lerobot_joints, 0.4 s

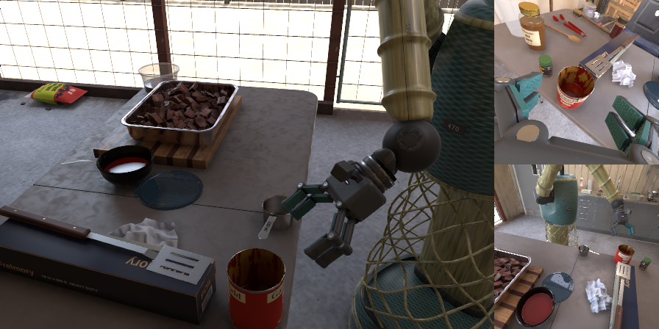R joints 139 -9 38 102 -94 -53 -56, 802 104 1041, 72 -26 -64, -35 -94 -1, 112. Torso joints 600. Camera 1165 495 1507, -47 -71 -53, -83 55 -1
{"j1.pos": 139.5, "j2.pos": -9.2, "j3.pos": 38.3, "j4.pos": 101.9, "j5.pos": -94.3, "j6.pos": -53.2, "j7.pos": -55.6, "grip.pos": 100, "t1.pos": 600.3}

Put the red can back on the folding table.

{"j1.pos": 139.9, "j2.pos": -9.1, "j3.pos": 38.5, "j4.pos": 101.9, "j5.pos": -93.7, "j6.pos": -53.4, "j7.pos": -56.1, "grip.pos": 100, "t1.pos": 600.3}
